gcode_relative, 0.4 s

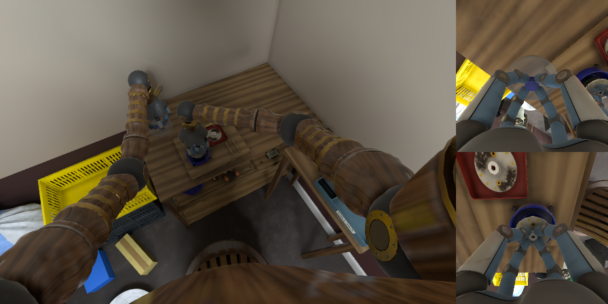R 662 29 84, 0 0 -100, -87 49 0, 14, tips 0 -15 179, 19 0 178, 0 18 178, -15 0 179. L 812 191 129, 0 0 -100, 31 -95 0, 24, tips 0 21 178, 22 0 178, 0 -23 178, -23 1 178. Camera 105 -13 1009, 48 -10 -87, -20 -98 0

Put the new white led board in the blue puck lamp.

T1 G91 G1 X0.2 Y0.4 Z-9.2 A0.0 B0.0 C0.0 S0.0
T2 G91 G1 X0.0 Y0.0 Z0.0 A0.0 B0.0 C0.0 S9.4
T2 M100 (thumb) 0.0 -0.1 -1.0
T2 M100 (index) -1.1 0.4 -1.4
T2 M100 (middle) -0.5 -1.0 -0.1
